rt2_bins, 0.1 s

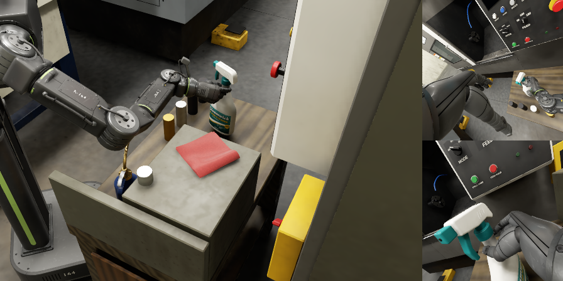R 675 -124 947, 81 45 -37, 49 -87 2, 13, tips 12 21 104, 13 56 105, 5 38 53, -8 36 47, -19 36 43. L 468 -30 1312, 0 0 -100, -100 0 0, 81, tips 13 10 103, 18 -89 104, 3 -90 105, -11 -90 102, -24 -88 86. Camera 276 -1167 1769, 23 68 -69, 95 -30 3

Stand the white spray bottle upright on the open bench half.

0 128 128 126 127 128 128 254 128 128 128 128 128 128 128 128 128 128 128 128 128 128 128 128 128 128 128 128 128 0 128 128 128 128 128 128 128 128 128 128 128 128 128 128 128
